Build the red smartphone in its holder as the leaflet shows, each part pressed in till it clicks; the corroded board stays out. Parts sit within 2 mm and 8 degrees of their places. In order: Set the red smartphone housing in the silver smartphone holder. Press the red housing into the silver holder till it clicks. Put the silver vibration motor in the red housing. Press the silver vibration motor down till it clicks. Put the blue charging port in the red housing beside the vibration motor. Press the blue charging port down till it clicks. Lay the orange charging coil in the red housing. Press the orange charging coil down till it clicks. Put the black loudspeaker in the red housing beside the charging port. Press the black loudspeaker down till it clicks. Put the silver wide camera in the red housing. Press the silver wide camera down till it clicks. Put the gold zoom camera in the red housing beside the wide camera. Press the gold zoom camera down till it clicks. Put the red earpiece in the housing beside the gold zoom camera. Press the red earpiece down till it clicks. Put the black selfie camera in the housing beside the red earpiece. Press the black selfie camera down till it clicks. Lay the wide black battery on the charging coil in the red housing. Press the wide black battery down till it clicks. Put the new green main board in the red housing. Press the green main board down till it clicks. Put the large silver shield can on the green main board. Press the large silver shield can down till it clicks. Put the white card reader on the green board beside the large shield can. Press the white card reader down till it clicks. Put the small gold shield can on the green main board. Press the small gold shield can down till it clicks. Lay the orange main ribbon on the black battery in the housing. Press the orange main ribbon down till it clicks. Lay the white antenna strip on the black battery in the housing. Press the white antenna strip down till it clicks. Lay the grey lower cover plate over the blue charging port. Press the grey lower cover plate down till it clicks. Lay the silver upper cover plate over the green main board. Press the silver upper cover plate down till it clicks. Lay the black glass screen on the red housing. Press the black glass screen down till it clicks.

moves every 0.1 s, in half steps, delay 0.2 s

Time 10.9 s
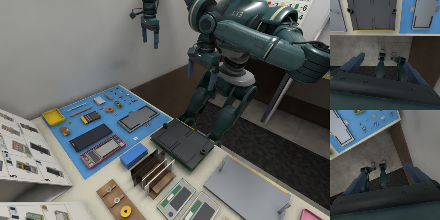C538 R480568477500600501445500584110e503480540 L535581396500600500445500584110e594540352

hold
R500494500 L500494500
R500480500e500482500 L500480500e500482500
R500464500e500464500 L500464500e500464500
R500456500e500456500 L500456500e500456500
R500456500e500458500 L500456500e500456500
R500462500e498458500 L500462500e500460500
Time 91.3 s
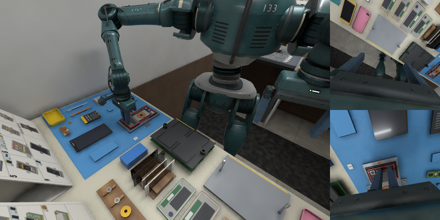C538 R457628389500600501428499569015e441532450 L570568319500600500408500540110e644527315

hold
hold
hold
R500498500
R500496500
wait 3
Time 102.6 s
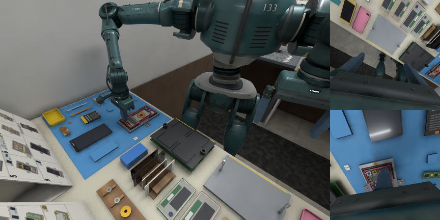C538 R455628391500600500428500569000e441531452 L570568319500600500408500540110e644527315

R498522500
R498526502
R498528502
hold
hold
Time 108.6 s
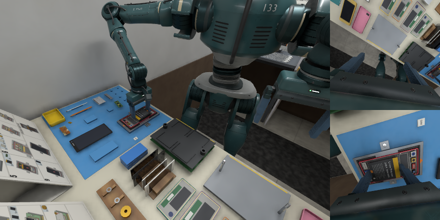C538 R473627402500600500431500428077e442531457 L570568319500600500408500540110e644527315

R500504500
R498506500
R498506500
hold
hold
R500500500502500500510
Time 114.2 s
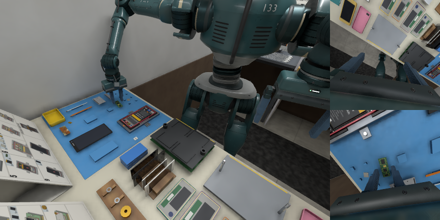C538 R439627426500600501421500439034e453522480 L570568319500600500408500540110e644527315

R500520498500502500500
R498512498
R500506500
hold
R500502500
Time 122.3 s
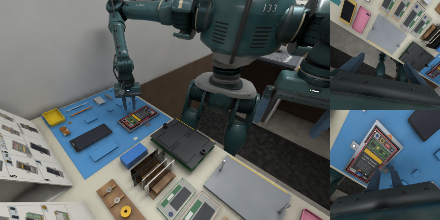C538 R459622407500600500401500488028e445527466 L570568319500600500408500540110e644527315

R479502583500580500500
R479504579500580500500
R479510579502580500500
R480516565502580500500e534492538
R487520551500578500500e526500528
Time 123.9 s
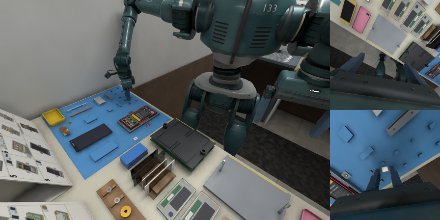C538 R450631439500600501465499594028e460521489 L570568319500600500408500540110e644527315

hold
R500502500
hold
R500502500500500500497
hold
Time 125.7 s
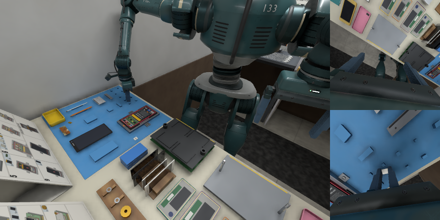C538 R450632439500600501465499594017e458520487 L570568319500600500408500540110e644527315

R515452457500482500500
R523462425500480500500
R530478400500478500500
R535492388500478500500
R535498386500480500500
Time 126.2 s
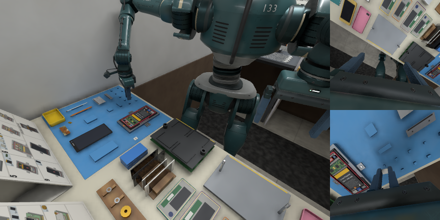C538 R454622426500600501452499588017e458520486 L570568319500600500408500540110e644527315

R535502386500480500500
R535504390500478500500
R530512406498478500500
R525518425498480498500e479516413
R515522455500484500500
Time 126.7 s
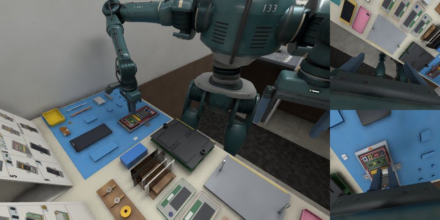C538 R464623396499600501435499576017e443529459 L570568319500600500408500540110e644527315

R505520480500490500500
R500514496
R500504500498498500500
hold
hold
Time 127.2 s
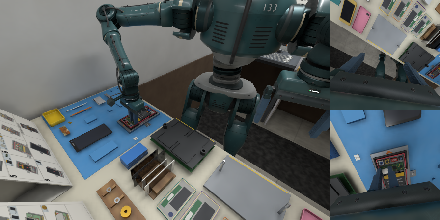C538 R466627388500600501428499569017e440532445 L570568319500600500408500540110e644527315

R500502500
R500504500
R500504500
hold
R500502500
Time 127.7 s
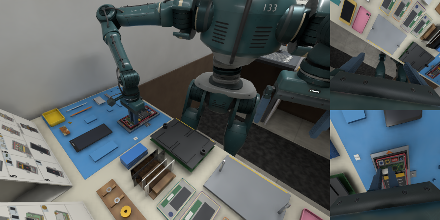C538 R466628388500600500428499569017e440532445 L570568319500600500408500540110e644527315

R500502500500500500505
hold
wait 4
R500498500
R500496500
hold
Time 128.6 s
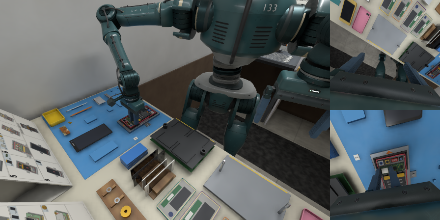C538 R466628388500600500428499569022e440532445 L570568319500600500408500540110e644527315

hold
R500500502
R500500502500500500478
hold
hold
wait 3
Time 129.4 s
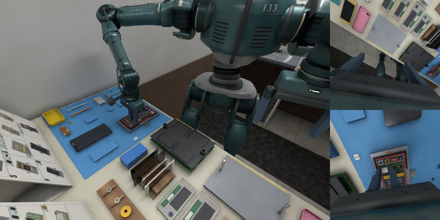C538 R466627388500600500428499569022e440532446 L570568319500600500408500540110e644527315

hold
hold
hold
R500502500
hold
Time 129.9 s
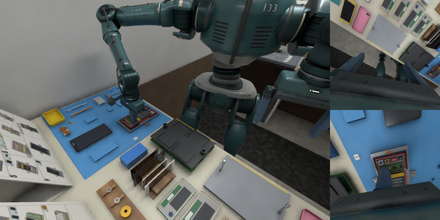C538 R466627388500600500428499569000e440532446 L570568319500600500408500540110e644527315

R502504500
R500506500
hold
hold
hold
R500512500
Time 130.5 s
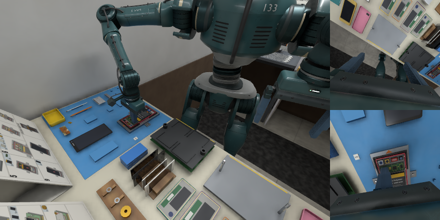C538 R467628388500600500428500569000e440532445 L570568319500600500408500540110e644527315

R500520500
R500524500
R498528500
R498530500
hold
hold
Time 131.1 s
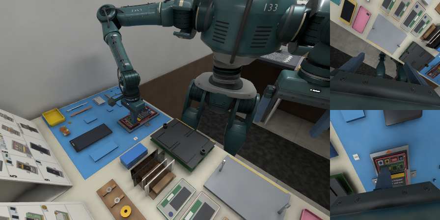C538 R467628388499600500428499569000e440532445 L571568320499600500408500540110e644527315

R500516500
R500504500
R500502500
hold
hold
hold
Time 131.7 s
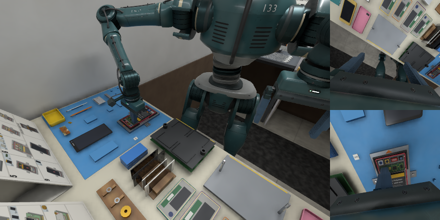C538 R467628388500600501428499569000e440533445 L570568319500600500408500540110e644527315

R500494500
R500488498
R500478494
R503472486500500500524
R507476456
R513486425
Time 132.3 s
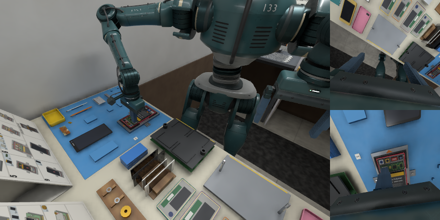C538 R467626388500600500428500569000e440532446 L570568319500600500408500540110e644527315

R515504413e497510412
R515518419e504512410
R509526446
R503526476
R500516494
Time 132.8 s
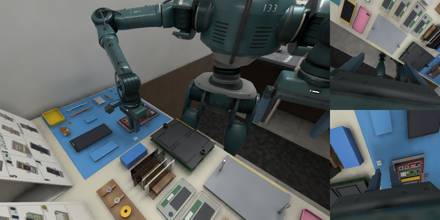C538 R470624370500600501428499569024e440534429 L570568319500600500408500540110e644527315

hold
hold
hold
hold
R500518500500502500500
R500532500
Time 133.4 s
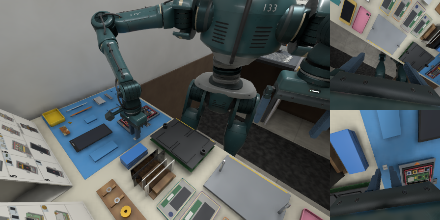C538 R470627367500600500428499569024e440535425 L570568319500600500408500540110e644527315

R498528500
R500514500
R500506500
hold
R500502500500500500497
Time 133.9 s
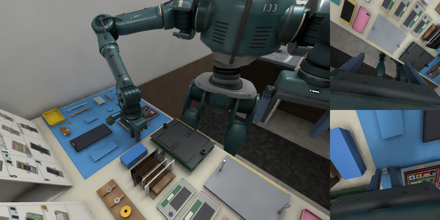C538 R470633367500600500428499570024e441538424 L570568319500600500408500540110e644527315

hold
R500502500500500500497
hold
R500502502500500500497
hold
R500502500500500500497
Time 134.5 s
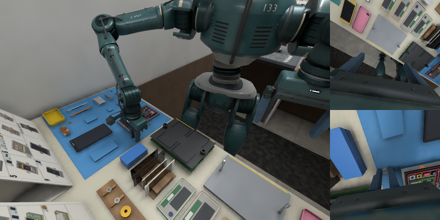C538 R470633367500600500428500570018e441538424 L570568319500600500408500540110e644527315

hold
R500502500500500500497
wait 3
R500482502
R497462510
R485450543
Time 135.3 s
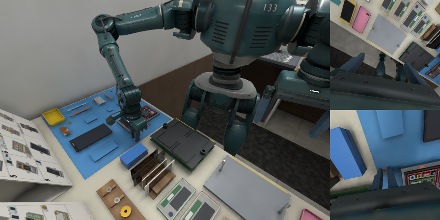C538 R470633367500600500428500570013e441538424 L570568319500600500408500540110e644527315

R473452582
R463474608
R465504608
R477524573502498500500
R488530537
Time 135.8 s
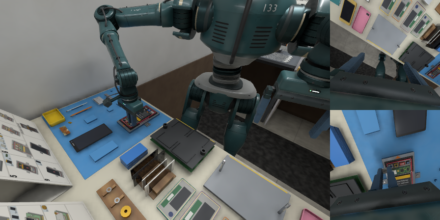C538 R465622383500600500428500570013e440531444 L570568319500600500408500540110e644527315

R495520514
R498506502
hold
hold
R500504500
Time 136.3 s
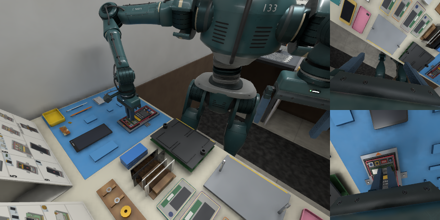C538 R462627393500600501428499569013e441531452 L570568319500600500408500540110e644527315

R500506500
hold
R500502500
hold
R500502500500500500505
hold
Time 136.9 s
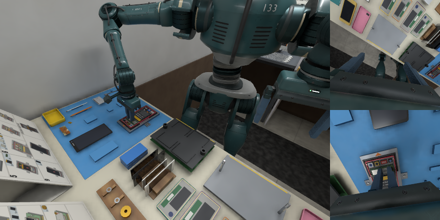C538 R462628393500600501428499569013e441531452 L570568319500600500408500540110e644527315

hold
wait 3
R500496500
R500494500
hold
R500498500
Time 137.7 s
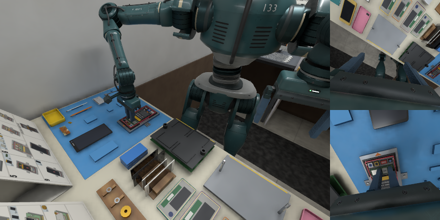C538 R462628393500600501428499569018e441531452 L570568319500600500408500540110e644527315

hold
R500500498
R500500498500500500482
hold
hold
hold
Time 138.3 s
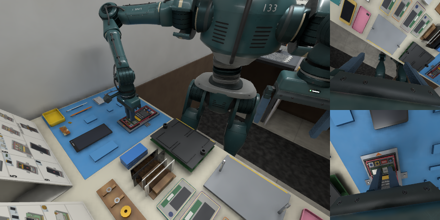C538 R462627393500600501428499569017e441531452 L570568319500600500408500540110e644527315

hold
R500502500
R500504500
R500506500
R500506500
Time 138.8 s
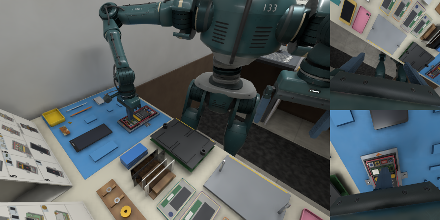C538 R462627393500600501428499569000e441531452 L570568319500600500408500540110e644527315

R500512500
R500520502
R500524502
R500528502
R500530502
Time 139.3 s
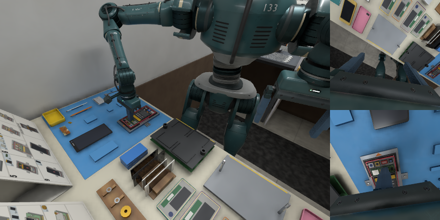C538 R462628393499600500428499569000e441531451 L570568320499600500408500540110e644527315

hold
hold
R500508502
R500490502500502498500
R496476502500508500500
R490470499498518500520
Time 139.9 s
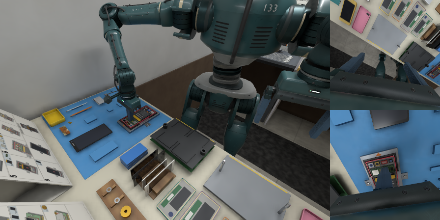C538 R462628393500600501428499569000e441531451 L570568319500600500408500540110e644527315

R464476498498530500500
R432484498500540500500
R404490498500544500500
R388494495500544500500
R382498495500544500500
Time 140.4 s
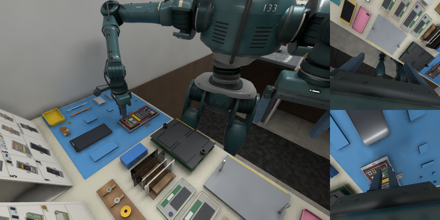C538 R451622392500600501448499585020e442529456 L570568319500600500408500540110e644527315

R380500495500544500500
R382500497500544500500e490498469
R382500497500544502500
R378500494500544502500
R384508497500544500500
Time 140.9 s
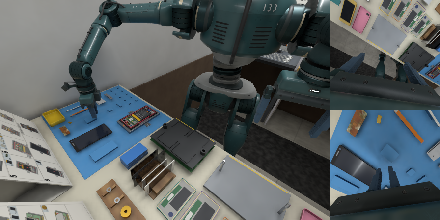C538 R419622391500600501487499599020e441529453 L570568319500600500408500540110e644527315

R400514498500546502500
R422522497502542502500
R452524499502534502500
R478524501500522502500
R492514502500512502500
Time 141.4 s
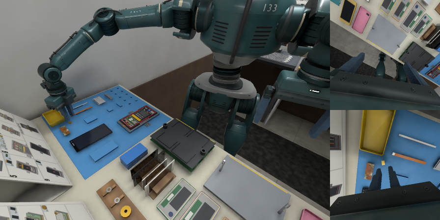C538 R392625390501600501527499596020e439534437 L570568319500600500408500540110e644527315

hold
hold
hold
hold
hold
R500502502
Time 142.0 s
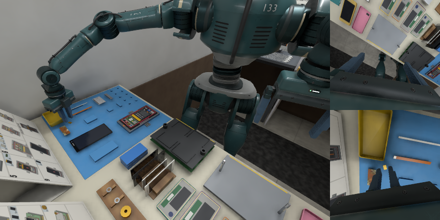C538 R391627390500600501535499594020e440536434 L570568319500600500408500540110e644527315

hold
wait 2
R500516500
R500530500
R500528498
R500516500500502500500
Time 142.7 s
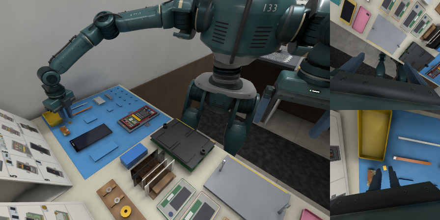C538 R391629390500600501535499594020e440537433 L570568319500600500408500540110e644527315

R500506500
hold
hold
R500502500500500500497
hold
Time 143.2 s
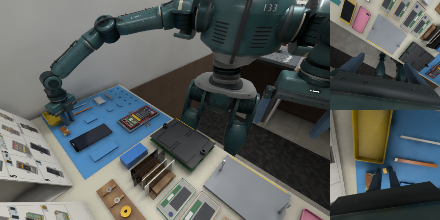C538 R391633390500600501536499593020e441540431 L570568319500600500408500540110e644527315

R500502502500500500497
hold
R500502502500500500497
hold
R500502500500500500497
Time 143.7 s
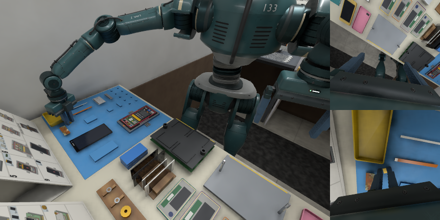C538 R391633390500600501536499593011e441540431 L570568319500600500408500540110e644527315

hold
hold
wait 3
R498490498500494500500
R502476498500488500500
R522458501500474500500
